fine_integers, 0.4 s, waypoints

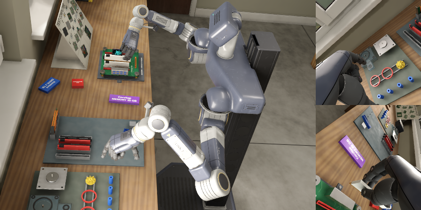R 419 -346 149, 35 -1 -94, 0 100 -1, 2, tips 14 39 125, 23 55 125, 6 56 125, -10 43 56, -22 41 51. L 431 401 249, 1 0 -100, -100 0 -1, 72, tips 15 13 123, 15 -106 123, 6 -43 74, -10 -40 66, -21 -39 59. Base. Camera 451 1300 1293, -10 -74 -66, -99 4 11
41931,-34622,14942,-29,27852,-105,170,1404,3875,12464,2347,5501,12544,559,5589,12527,-998,4313,5587,-2166,4144,5125,43113,40136,24874,-22236,22156,-80,7210,1506,1257,12282,1548,-10563,12338,624,-4342,7402,-969,-4028,6558,-2139,-3878,5934,0,0,0

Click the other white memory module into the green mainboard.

41934,-35204,14714,0,27850,-7,0,1562,5813,11747,2139,4512,12145,565,4664,12097,-1011,4342,5562,-2094,4060,5200,43127,39485,25136,-22183,22128,2,7223,1550,1235,12305,1544,-10614,12355,625,-4343,7412,-971,-4032,6571,-2089,-3890,5853,169,-9995,15
